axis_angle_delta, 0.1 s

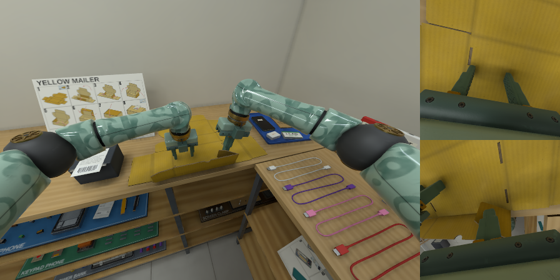R 610 -61 63, -6 23 -97, 27 -93 -24, 0. L 629 107 16, 21 6 -98, 27 -96 0, 56. Base. Head 0 37. Camera 206 0 412, 80 0 -60, 0 -100 0

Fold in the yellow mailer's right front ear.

right position: -2.1 0.9 -0.6; rotation: 0.60 0.80 0.01 0.4; gripper: 0.0
left position: -0.1 0.0 -1.4; rotation: -0.20 0.86 -0.46 0.7; gripper: 5.6
base: 0.0 0.0 0.0
